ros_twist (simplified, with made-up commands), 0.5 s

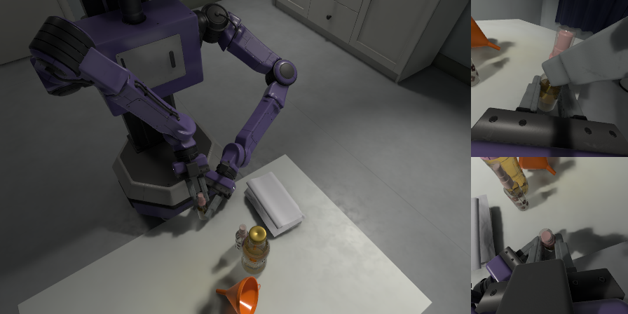R 490 -67 87, 67 -14 -73, -19 -98 1, 22. L 502 -73 36, 41 -88 -24, -90 -43 0, 32. Camera 910 -228 845, -51 34 -79, 56 83 0

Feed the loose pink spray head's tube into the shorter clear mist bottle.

right_twist: {linear: {x: -0.005, y: 0.003, z: 0.012}, angular: {x: -0.06, y: -0.36, z: 0.00}}
right_gripper: {position: 0.000}
left_twist: {linear: {x: 0.000, y: 0.000, z: 0.000}, angular: {x: 0.00, y: 0.00, z: 0.00}}
left_gripper: {position: 0.022}
